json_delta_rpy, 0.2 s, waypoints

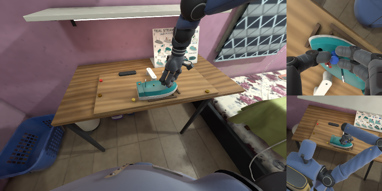R 572 -138 108, 2 -1 -100, -71 70 -2, 10, tips 0 -18 158, 15 11 158, -15 17 160. Base. Head 3 48. Camera 133 -1 480, 67 3 -74, 5 -100 0

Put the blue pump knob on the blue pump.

{"arm": {"position": {"x": 1.0, "y": 1.0, "z": -4.0}, "rotation": {"roll": 0.0, "pitch": 0.0, "yaw": -0.1}, "grip": 0.00, "thumb": {"thumb_x": 0.0, "thumb_y": 3.6, "thumb_z": -1.6}, "index": {"index_x": 0.0, "index_y": 0.3, "index_z": 0.1}, "middle": {"middle_x": 0.0, "middle_y": -6.8, "middle_z": -2.9}}, "base": {"forward": 0.1, "left": 0.0, "turn_left": 0.0}, "head": {"pan": 0.0, "tilt": -0.1}}
